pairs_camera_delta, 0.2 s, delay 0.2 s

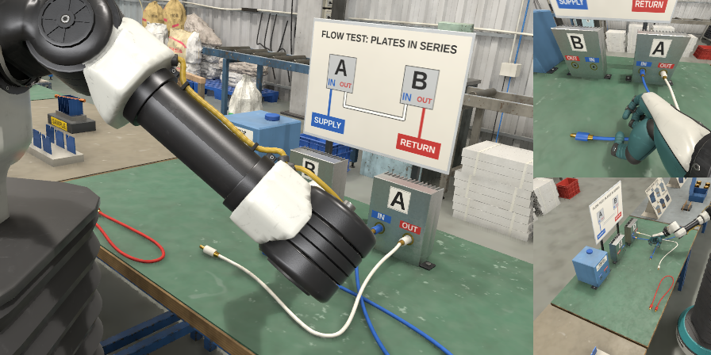R 78 146 1058, -39 62 68, 81 -11 58, 14, tips 17 26 107, 18 68 108, 6 43 75, -10 40 66, -21 39 59. Base. Camera 1347, 7 -94 -33

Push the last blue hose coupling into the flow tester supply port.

position x=-30 y=+7 z=+9 rotation rx=+2.0 ry=-11.0 rz=-4.6 index index_x=-1 index_y=+0 index_z=+0 middle middle_x=+0 middle_y=+0 middle_z=+0 ring ring_x=+0 ring_y=+0 ring_z=+0 little little_x=+0 little_y=+0 little_z=+0
